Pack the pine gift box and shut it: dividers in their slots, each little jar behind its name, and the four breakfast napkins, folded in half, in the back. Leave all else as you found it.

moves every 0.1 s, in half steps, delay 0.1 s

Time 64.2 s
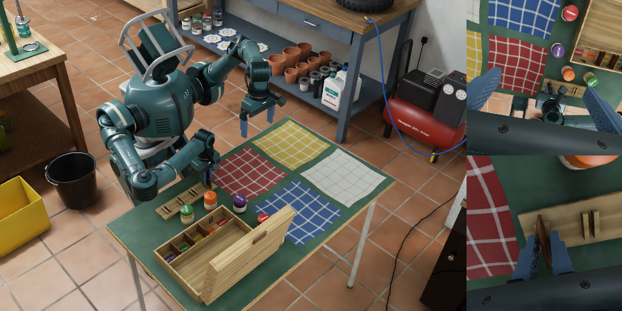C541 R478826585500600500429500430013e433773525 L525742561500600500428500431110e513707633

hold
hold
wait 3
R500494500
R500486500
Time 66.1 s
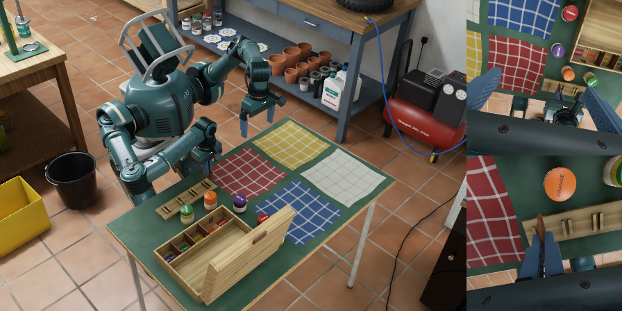C541 R481804573500600500429500430004e427762522 L525742561500600500428500431110e513707633

R515500435
R515500435
R514502433
R514502433
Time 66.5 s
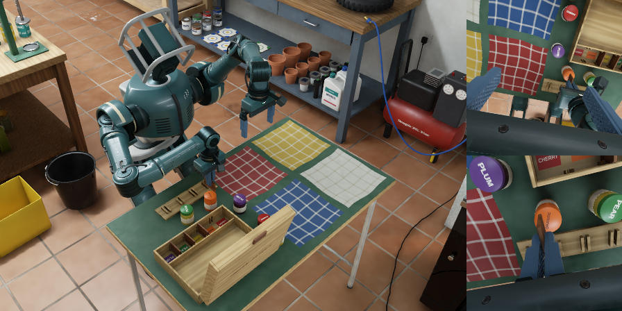C541 R485804559499600500429500430004e422763519 L525742561500600500428500431110e513707633

R515500435
R515500435
R514502433499500499500
R514506436
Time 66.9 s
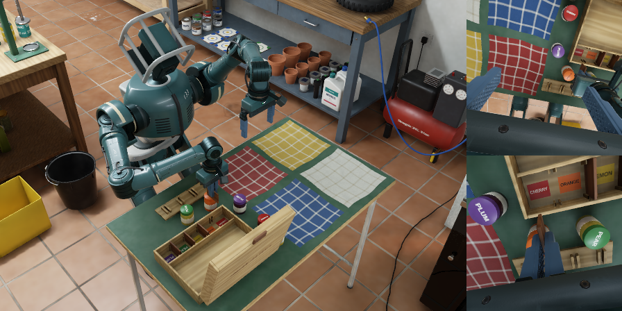C541 R488804545499600500429500430004e418763518 L525742561500600500428500431110e513707633

R513522446
R509536459
R504542476
R501540493
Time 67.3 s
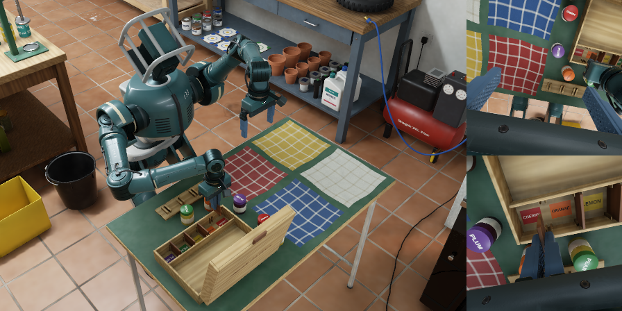C541 R490808534500600500429500430004e417765518 L525742561500600500428500431110e513707633

R500530500
R500518500
R500508500
hold
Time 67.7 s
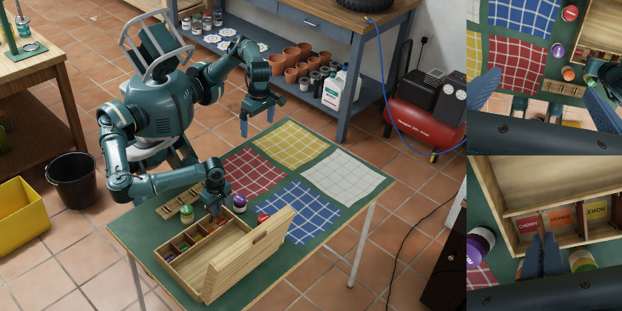C541 R490814532500600500429500430004e416768518 L525742561500600500428500431110e513707633

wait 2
R501500501
R501502501
R501504501
R500506500
